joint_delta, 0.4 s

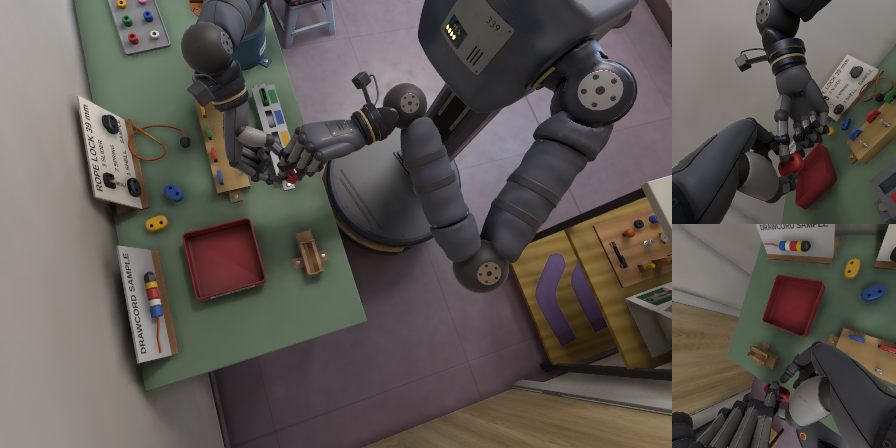R joints 66 24 -53 83 -87 80 -99, 541 27 141, -53 77 -35, 66 12 -74, 12, tips 15 28 124, 15 66 125, 7 44 74, -10 40 66, -22 39 59. L joints 59 27 -70 130 -5 -94 50, 528 40 143, 64 13 -76, -75 35 -57, 11, tips 15 -29 125, 15 -64 126, 7 -45 65, -10 -41 58, -22 -41 52. Torso joints 635. Base. Camera 708 272 812, -28 -16 -95, -82 55 15

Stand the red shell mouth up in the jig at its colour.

R501497500494503503493494t500504500i500497500m500500500r500500500l500500500 L500500500499501501500489t501492498i502508498m500500500r500501501l501501501 B500500500
